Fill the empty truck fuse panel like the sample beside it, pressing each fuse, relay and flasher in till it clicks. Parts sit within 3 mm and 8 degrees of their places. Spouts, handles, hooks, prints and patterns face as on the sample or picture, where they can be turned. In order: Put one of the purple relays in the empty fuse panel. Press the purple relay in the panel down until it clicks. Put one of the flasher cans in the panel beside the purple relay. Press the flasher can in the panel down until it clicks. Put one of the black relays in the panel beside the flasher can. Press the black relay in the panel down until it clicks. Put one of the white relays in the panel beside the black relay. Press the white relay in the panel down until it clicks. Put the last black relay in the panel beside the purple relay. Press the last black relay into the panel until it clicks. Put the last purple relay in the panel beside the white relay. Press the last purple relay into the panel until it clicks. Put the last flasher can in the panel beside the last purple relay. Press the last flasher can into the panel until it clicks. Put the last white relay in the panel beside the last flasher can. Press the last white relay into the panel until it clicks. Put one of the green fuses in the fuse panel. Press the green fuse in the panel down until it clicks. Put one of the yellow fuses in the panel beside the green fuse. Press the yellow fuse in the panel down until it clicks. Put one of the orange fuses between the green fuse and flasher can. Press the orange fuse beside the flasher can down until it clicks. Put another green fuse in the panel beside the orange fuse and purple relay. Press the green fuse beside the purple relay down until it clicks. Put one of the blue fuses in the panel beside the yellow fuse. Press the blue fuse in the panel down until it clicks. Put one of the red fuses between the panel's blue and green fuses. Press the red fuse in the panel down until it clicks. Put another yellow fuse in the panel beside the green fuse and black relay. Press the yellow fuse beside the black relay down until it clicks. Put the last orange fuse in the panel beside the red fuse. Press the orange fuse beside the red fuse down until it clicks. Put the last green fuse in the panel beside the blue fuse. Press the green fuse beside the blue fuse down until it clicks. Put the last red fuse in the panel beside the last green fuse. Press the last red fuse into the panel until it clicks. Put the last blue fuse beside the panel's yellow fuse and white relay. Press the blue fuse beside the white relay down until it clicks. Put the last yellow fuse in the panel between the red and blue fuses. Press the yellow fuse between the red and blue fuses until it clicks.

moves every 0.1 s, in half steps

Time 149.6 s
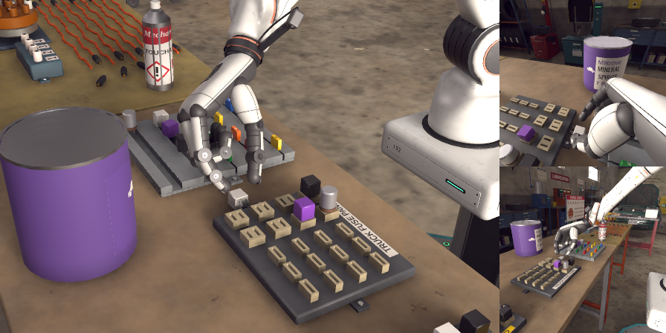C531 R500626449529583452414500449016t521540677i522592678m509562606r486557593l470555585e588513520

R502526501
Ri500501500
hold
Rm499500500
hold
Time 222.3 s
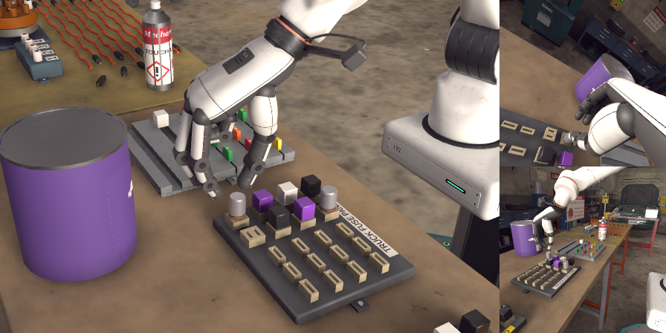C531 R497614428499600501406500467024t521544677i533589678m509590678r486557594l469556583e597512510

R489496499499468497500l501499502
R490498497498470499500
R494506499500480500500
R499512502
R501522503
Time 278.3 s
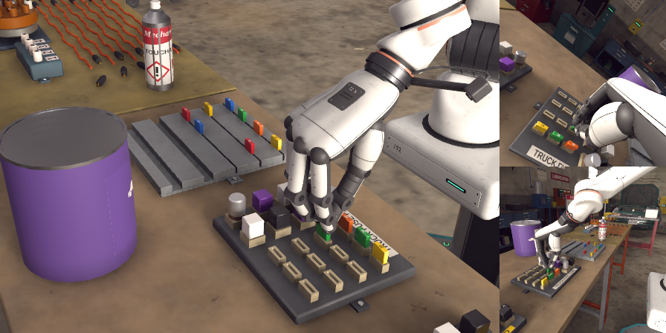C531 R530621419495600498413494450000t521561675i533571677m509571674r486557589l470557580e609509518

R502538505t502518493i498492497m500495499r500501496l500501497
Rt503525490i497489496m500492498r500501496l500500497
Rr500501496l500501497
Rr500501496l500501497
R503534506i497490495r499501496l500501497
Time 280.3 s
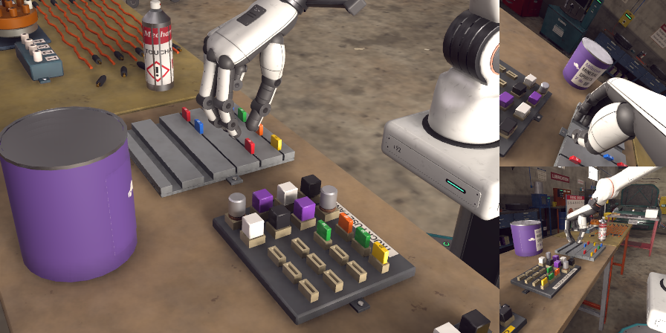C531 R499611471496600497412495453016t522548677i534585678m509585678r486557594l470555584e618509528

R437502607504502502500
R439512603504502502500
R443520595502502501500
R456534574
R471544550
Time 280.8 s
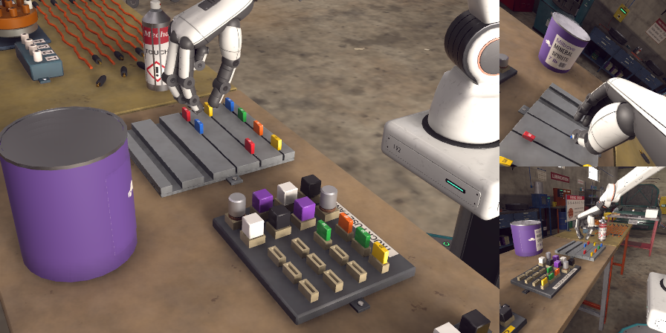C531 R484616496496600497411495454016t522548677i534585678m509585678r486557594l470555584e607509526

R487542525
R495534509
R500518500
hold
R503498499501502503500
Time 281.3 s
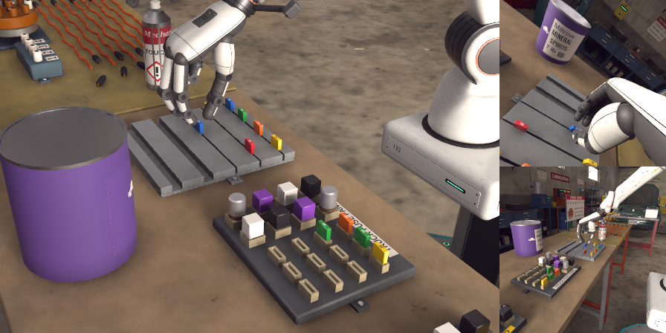C531 R482623500496600498411495454016t522548677i534585678m509585678r486557594l470555584e602510526

R502498501
R502498501500500500500
hold
hold
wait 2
R503500499
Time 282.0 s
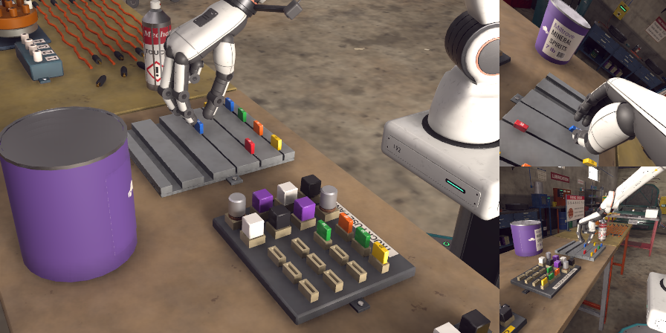C531 R482623500495600498411495454016t522548677i534585678m509585678r486557594l470555584e602510526

hold
hold
hold
R503506499
R503512499
R502516501
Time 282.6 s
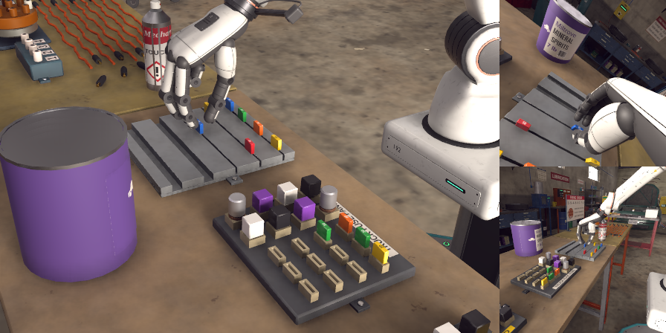C531 R482625499495600498411495454016t522548677i534585678m509585678r486557594l470555584e602510526

R499514502t500503500i500496500m500498500
R500510500t500505500i500494500m500496500
R500506500i500494500m500496500
Rt500504500i500494499m500496500
R502500501t499504500i500494499m500496500
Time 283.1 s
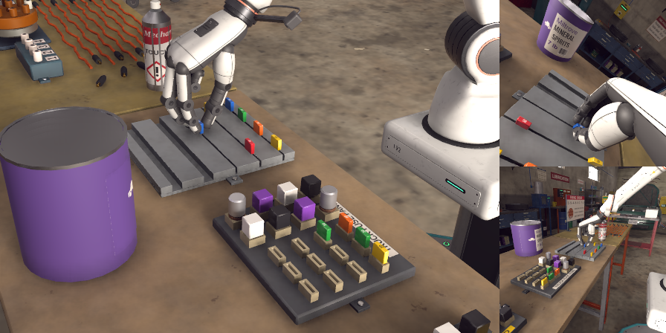C531 R482627499495600498411495454005t522553677i534578678m509581678r486557594l470555584e600510526

Rt499499500i500499500m500496500
Rt500505498i499498499m500499499r500500499
Rt502517494i498493497m500495497r500501496l500501497
Rt503527490i497488495m499491495r500500496l501500496
Rt503528489i497486494m499488494r500500496l501501496
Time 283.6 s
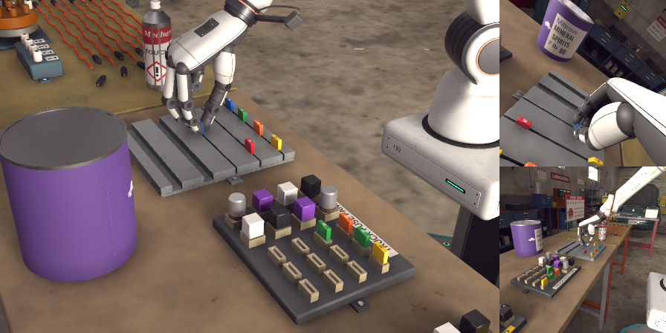C531 R482627499495600498411495454001t521555676i534577678m508579677r486557590l470556581e600510526

R502496501r500500496l501501496
R502480501t503526490r500500496
R505460496r500501496l500501497
R516438474r500501496l500501497
R531426451
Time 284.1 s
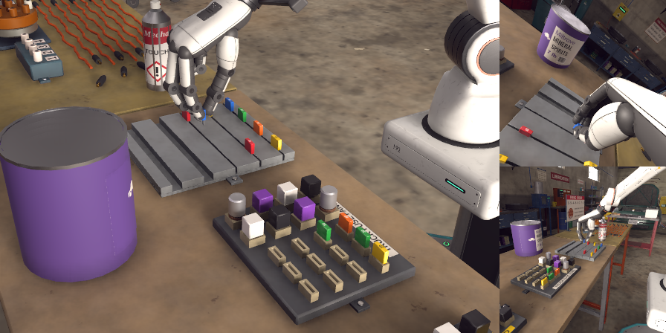C531 R484617496495600498411494454001t521556676i534577678m509579677r486558584l470558576e606509526

R548444421500498500500r500501496l500501497
R559468400
R565488390501496498500
R569496387r499502498l500501498
R569500387498496499500
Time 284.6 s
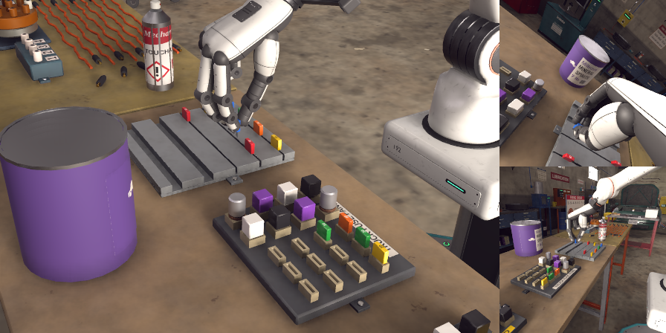C531 R501611468495600499412495452001t521556676i534577678m509579677r486559580l469560572e618509528

R568500389496496498500
R567500386496496498500
R567500386496496498500
R569500387496496498500
R569500387496496498500
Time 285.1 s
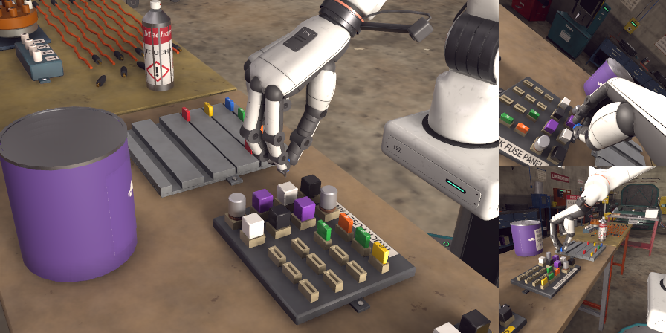C531 R519611438494600498414494449001t521556676i534577678m509579677r486560580l469560572e616509529

R569500387496496498500
R567502391496496498500
R568506389
R560512398497496496500
R551528416
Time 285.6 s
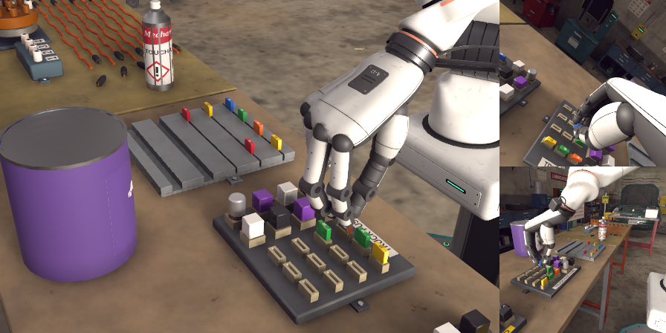C531 R536613408495600498415494447001t521556676i534577678m509579677r486560580l469560572e609510518

R534538443
R518540471
R504532493
R500518504
hold
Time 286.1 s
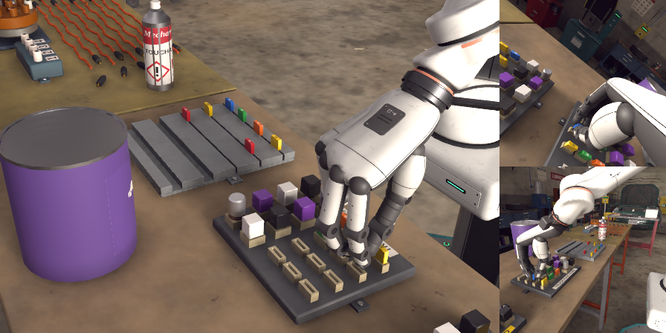C531 R540621402496600497416495447001t521556676i534577678m509579677r486560580l469560572e606511510

hold
hold
R498500504
hold
hold
R501502503
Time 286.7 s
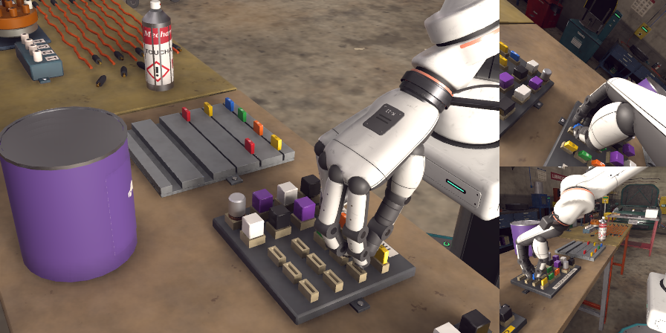C531 R540621402496600497416495447001t521556676i534577678m509579677r486560580l469560572e606511510

R501504503499502502500
R499506502
R499506502500500500500
R501508503
R501506503
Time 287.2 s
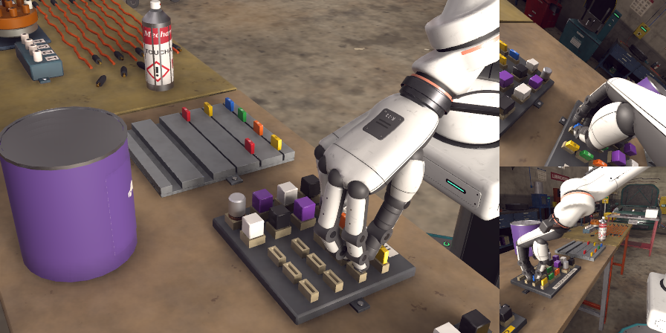C531 R540623402495600497415494447001t521556676i534577678m508578677r486560580l469560572e606511509

Rt504525490i496485494r500501499
hold
hold
R501510503
R501516503t503519493i497488496m500492497
Rt501507498i499496499m500497499
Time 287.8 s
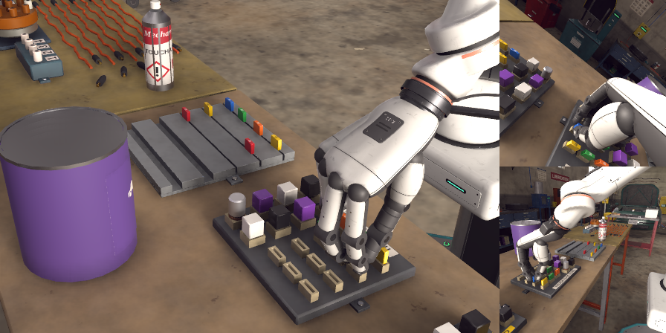C531 R540624402495600496415494447001t522556676i533578678m509578677r486561579l469560572e606511509

R501508503t500499500i500501500m500501500
R501506503t500499500m500501500
R501504503t500498500i500502500m500502500
R501498503t500498500i500502500m500502500
R501492503t500497500i500503500m500503500
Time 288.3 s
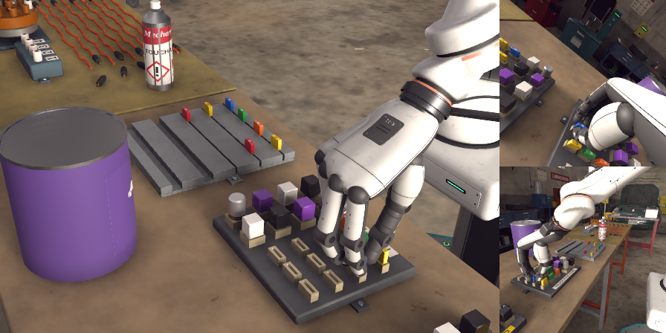C531 R540624402495600497415494447007t521552676i534581678m509581677r486561579l469560572e606511509

R501480503500502500500
R501470503t500502501i500496500m500499501r500496515l501496513
R502472505502504501500t500504501i500494500m500497501
R503478506503506499500t500505500i500494499m500496500
R503486504503506499500t500506500i500495500m500495500
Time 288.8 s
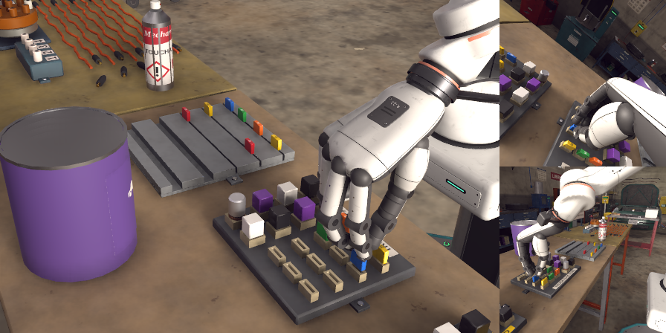C531 R540618403495600498413495450001t521555677i534576678m509579678r486557594l469556584e607511511

Rt500505500m500495500
R499504502m500495500
R498510504t500504498i499497498m500498499
R498522504t501510497i499495498m500496498r500501497l501500498
R499530502t501514495i498493497m500495497r500500496l501501496
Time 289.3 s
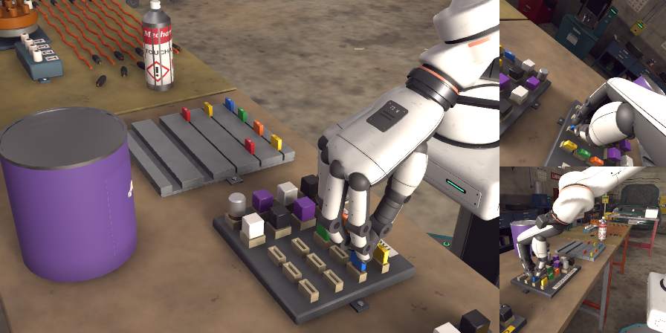C531 R540620403495600498413495451000t521560676i534573678m509572676r486557592l470556583e607511510

R501538503t501507498i499497499m500499501r500500496l502501496
R500540504t502515495i498493498m500496499r500500496l501501496
R501538507501500498500t503526490i497489496m499493498r500500496l500500497
Rt504529488i497488495m499492497r500501496l500500497
Rr500501496l500501497
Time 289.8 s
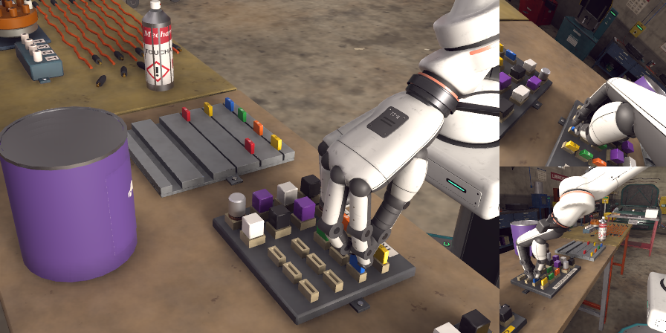C531 R540622402494600498413494450000t521561676i533571677m508571674r486557586l470557577e606511508

Rt504528488r500501496l500501497
R500534509r500501496l500501497
R501516507
R503496508t504527489l500501498
R499480511t503517493i498495497m500497499r499500502l501500501
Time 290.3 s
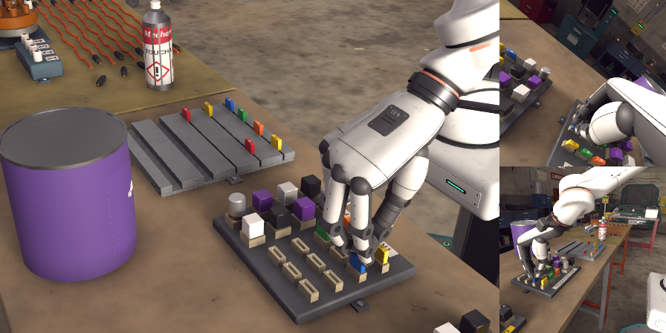C531 R540621403495600499413495451000t521562676i534572678m508572675r486558581l469559574e607511509

R492466516t501499498i501509501m501506501r500499503l500499502
R476460542t500487501i501510501m501512502r500499507l500498506
R459464573t500486501i501510501m501511502r500499506
R445476595i499506500m500507502
R437488607500502500500r500500503l500500502
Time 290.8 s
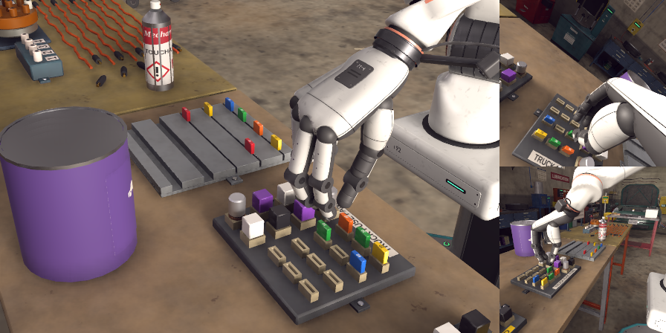C531 R530613420495600498413495451015t521549676i534584678m509585678r486557589l469557580e611509521

R436496609r500500503l501500502
R435498610502502501500r500500503l501500502
R436500609r500500503l500500502
R436500609502502501500l500500502
R435498610l500499502
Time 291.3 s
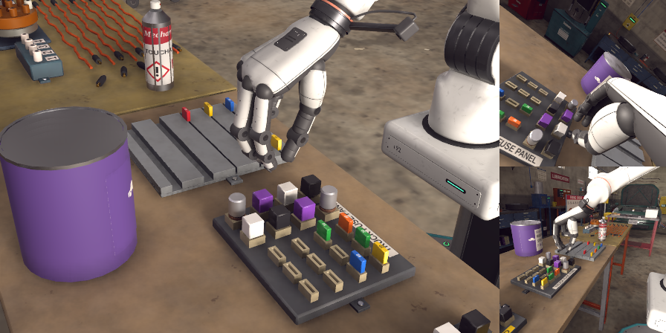C531 R513613449496600498412495452015t522548676i533585678m509585678r486557593l469556583e617509529

R436500609502502501500l501499501
R436500609l501499501
R438500610504502502500
R435498610
R434500612502502501500
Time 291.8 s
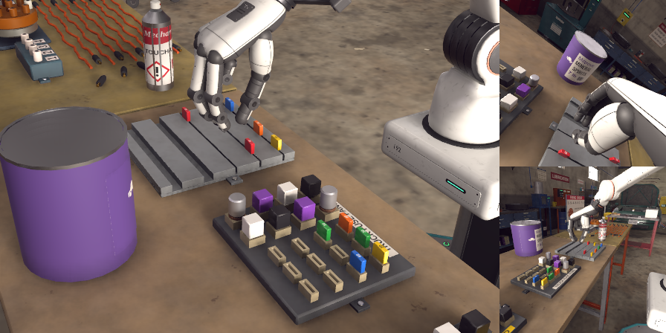C531 R495612478495600497412495453015t522548676i533585678m509585678r486557594l470555584e617509527

R436502609502502501500
R438502605
R440508606504502502500
R442516601
R454528578
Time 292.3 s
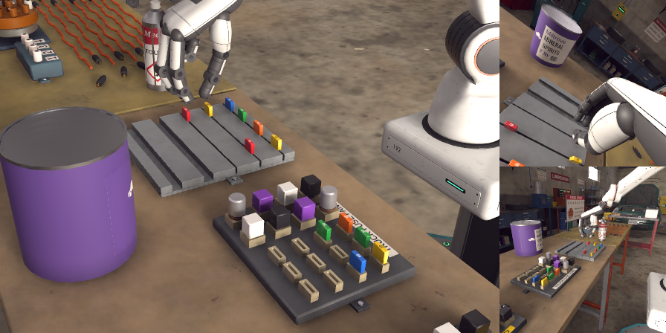C531 R478615506495600497411495454015t522548676i533585678m509585678r486557594l470555585e604510526

R467538555
R482538529502502501500
R495530509
R502518501
hold
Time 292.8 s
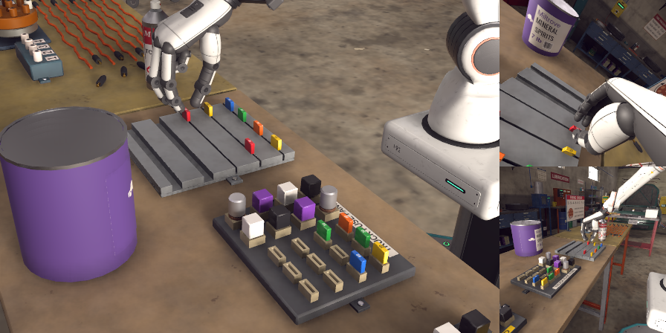C531 R475623512495600498411495455015t522548676i533585678m509585678r486557594l470555585e596511528

hold
hold
hold
R502506501
R503512499500498500500
R503516499
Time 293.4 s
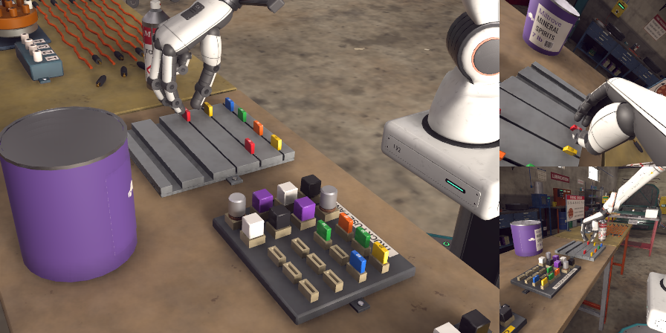C531 R475624512495600498411495454015t522548676i533585678m509585678r486557594l470555585e596511528

R500514500t500501501i500497500m500497500
R500512500t500504501i500494500m500495500
R502508501m500495500
Rt500506500i500494500m500494500
Rt500506500i500494500m500494500
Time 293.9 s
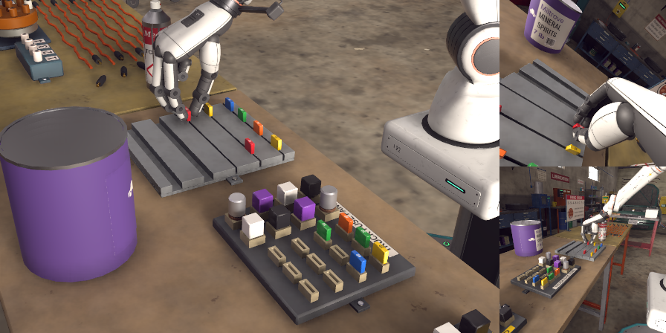C531 R475627512495600498411495454006t522552677i533579679m509579678r486557594l470555585e594511528

Rt500502499i500496499m500499499
Rt501512496i499495498m500495497r500501498l500500499
Rt502523491i498491495m499491494r500500496l501500496
Rt503530488i497487494m499487493r500500496
Rr500500496l501501496
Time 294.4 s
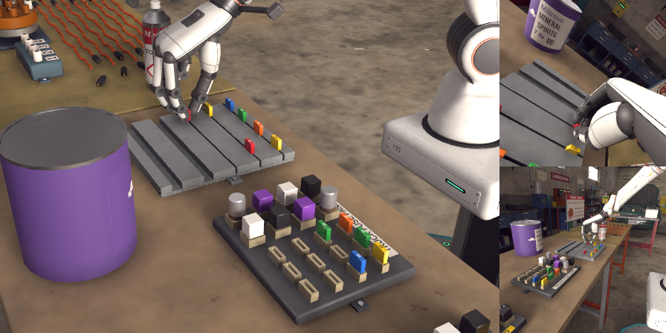C531 R475627512495600498411495454001t522555676i534577678m509578677r486557590l470555581e594511528

R501496498i496486494m499487494r500500496l501501496
R503480499r500500496
R504462497r499501496l500501497
R511438483r499501496l500501497
R524428463500498500500
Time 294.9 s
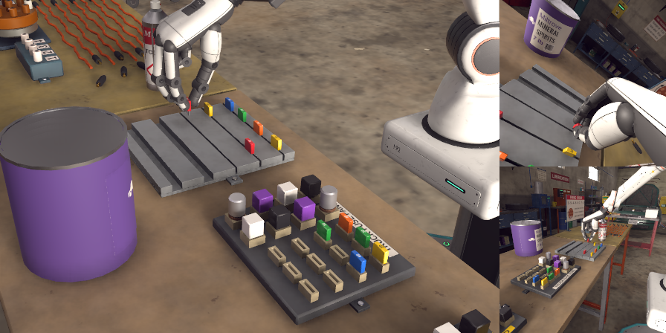C531 R476620510495600498411495454001t522555676i533578678m509577677r486557584l470557576e599510527

R543442432i497485494r500501497l500501497
R556464407500498500500
R562486395
R564494391498496499500r499502498l500501499
R565500394
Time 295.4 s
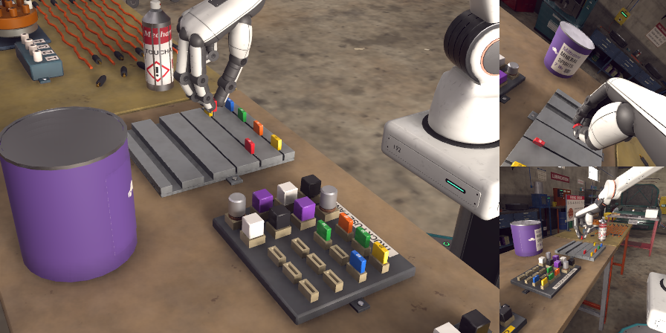C531 R490611486494600499412494452001t522555676i533578678m509577677r486559581l469559573e614509527

R564500396498496499500
R563500393r500502499
R562498395496496498500
R564498391
R565498394496498498500
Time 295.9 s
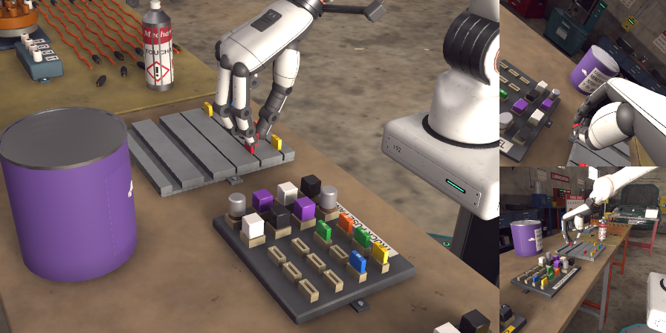C531 R508611457494600499414494450001t522555676i533578678m509577677r486561579l469559572e619509529

R565500394496496498500
R563500393
R564500391
R562502395496498498500
R561506397496496498500
